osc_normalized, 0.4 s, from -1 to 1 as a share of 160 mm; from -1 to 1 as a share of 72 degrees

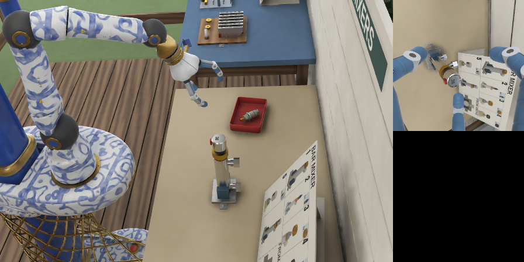R 464 200 377, 44 21 -88, 83 -46 30, 90, tips 0 -53 146, 46 27 147, -46 26 147. Base. Camera 800 -828 1227, -26 68 -68, 96 25 -11

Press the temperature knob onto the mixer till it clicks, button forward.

done
